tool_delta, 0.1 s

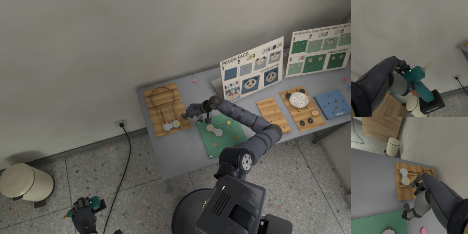R 78 1351 562, -3 99 -14, -97 0 22, 35, tips 15 13 111, 15 81 111, 6 44 74, -10 40 66, -22 39 59. L -376 1128 84, -26 83 50, 38 56 -73, 35, tips 15 -25 124, 21 -74 126, 4 -75 125, -12 -75 121, -27 -70 109. Base. Camera 1440, -1 92 40, 100 1 0

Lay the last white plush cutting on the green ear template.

R501521501496500524501t500500500i500500501m500500500r500500500l500500500 L500500499500500500485t501459482i500525493m501511497r500505499l500501500 B500500500
